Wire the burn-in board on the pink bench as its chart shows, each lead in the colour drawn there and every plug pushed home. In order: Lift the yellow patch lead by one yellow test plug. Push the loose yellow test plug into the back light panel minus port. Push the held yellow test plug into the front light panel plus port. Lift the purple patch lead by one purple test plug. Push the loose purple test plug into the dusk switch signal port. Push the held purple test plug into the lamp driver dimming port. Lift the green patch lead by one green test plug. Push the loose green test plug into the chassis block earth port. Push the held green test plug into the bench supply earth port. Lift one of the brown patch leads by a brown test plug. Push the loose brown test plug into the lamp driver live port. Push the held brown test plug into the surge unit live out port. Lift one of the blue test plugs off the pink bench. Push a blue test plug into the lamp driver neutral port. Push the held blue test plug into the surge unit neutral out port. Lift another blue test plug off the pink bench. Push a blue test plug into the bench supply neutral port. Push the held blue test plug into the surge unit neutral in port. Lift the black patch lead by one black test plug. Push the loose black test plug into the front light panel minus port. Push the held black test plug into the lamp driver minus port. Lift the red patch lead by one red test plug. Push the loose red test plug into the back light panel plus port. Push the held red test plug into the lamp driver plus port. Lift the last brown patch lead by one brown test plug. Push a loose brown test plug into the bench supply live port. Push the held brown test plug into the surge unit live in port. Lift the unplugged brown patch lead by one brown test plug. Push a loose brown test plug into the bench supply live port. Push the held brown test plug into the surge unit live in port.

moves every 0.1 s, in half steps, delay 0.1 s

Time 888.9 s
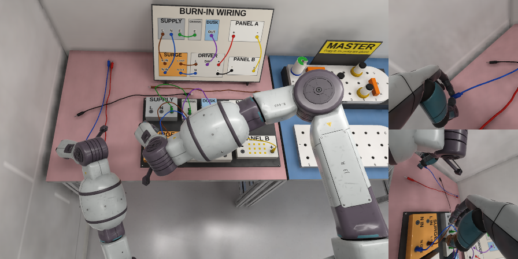C565 R486751355534587536427501569033t521531653i534584655m509585655e590659345 L408780348498600507596504474000t524455632i529430635m509445579e463779237

R420542521501498503500e433540486 L477368532536544507500
R441530516 L475366533538544508500
R464520512 L475364533540544508500
R483508506 L477366534540546506500
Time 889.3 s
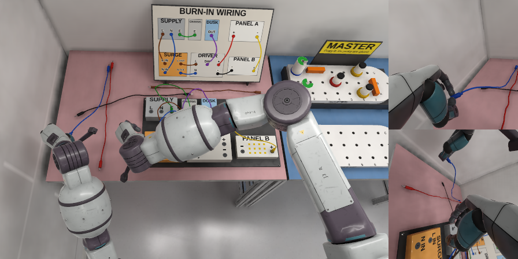C565 R469760359535587536427501568033t521531653i534584655m509585655e575667342 L403753355498595530584518449000t524455632i529430635m509445579e453775235

L477368534540546506500
R498500499 L475370533538544506500
L475376533538542506500
L474386535537540505500
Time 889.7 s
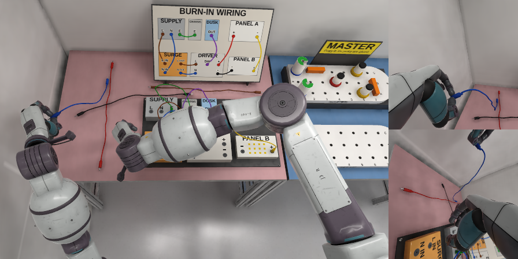C565 R467761360534587536427500568033t521531653i534584655m509585655e573668342 L399726362506585553564538433000t524455632i529430635m509445579e443767236

L478396537532536505500
L486408538528532504500
L496420539526528503500
L513442539521524501500
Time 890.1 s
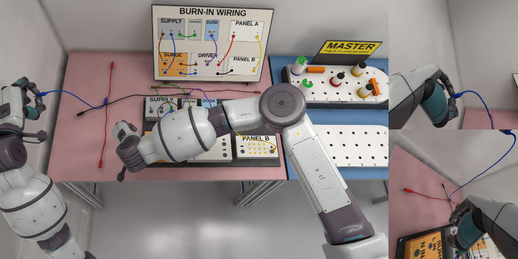C565 R467761360533587537427500568033t521531653i534584655m509585655e573668342 L396703370518573566543555428000t524455632i529430635m509445579e434758241

L528458540515520501500
L539476538508514501500
L543486535504510500500
L546494532503508499500t504490496i501511494m500499499
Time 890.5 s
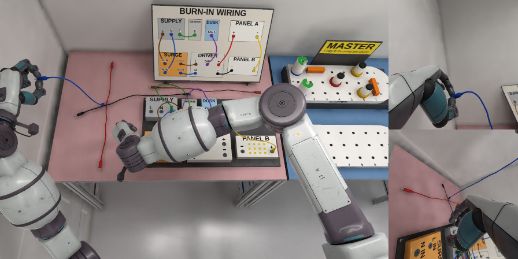C565 R467761360533587537427500568033t521531653i534584655m509585655e573668342 L401694378527566570532563429000t524455632i529430635m509445579e432753248

L546494530501508498500
L546494530500508500500
L546494532500506500500
L546496532500506500500e521498529
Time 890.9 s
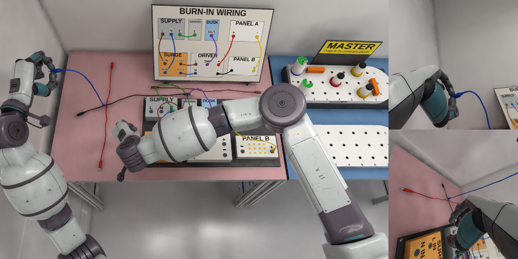C565 R467761360533587537427500568033t521531653i534584655m509585655e573668342 L411692384531565569528563428000t525455633i529431635m509444578e435752253

L546496530501508498500
L542494526
L534498523500506500500
L519498513
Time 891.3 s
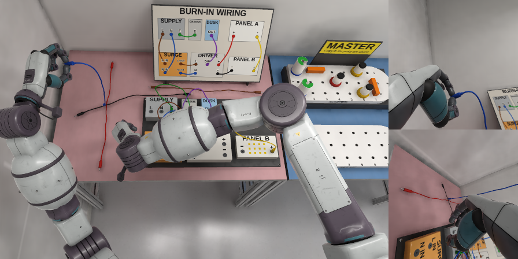C565 R467761360533587536427500568033t521531653i534584655m509585655e573668341 L420691390535565568525563427000t525455633i529431635m509444578e438751258

L507498505
hold
hold
hold
